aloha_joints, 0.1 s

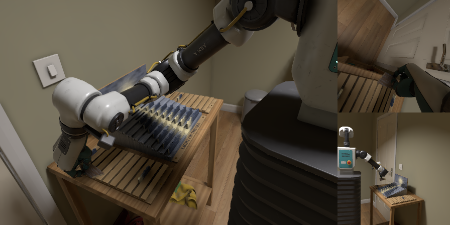R joints -7 51 118 29 -99 15, 319 -469 963, -47 -31 -82, 88 -14 -45, 0, tips 19 60 116, 21 74 127, 7 43 74, -10 40 66, -22 39 60. Torso joints 437. Base. Camera 457 -19 1354, -61 -60 -52, -67 74 -6
[-0.127, 0.885, 2.058, 0.509, -1.720, 0.261, 0.00, 0.019, 0.060, 0.116, 0.021, 0.074, 0.127, 0.007, 0.043, 0.074, -0.010, 0.040, 0.066, -0.022, 0.039, 0.060, 0.437, 0.000, 0.000, 0.000]

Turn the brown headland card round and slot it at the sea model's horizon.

[-0.146, 0.761, 2.086, 0.150, -1.719, 0.498, 0.00, 0.020, 0.064, 0.113, 0.021, 0.070, 0.126, 0.007, 0.043, 0.074, -0.010, 0.040, 0.065, -0.021, 0.039, 0.060, 0.437, 0.000, 0.000, 0.001]
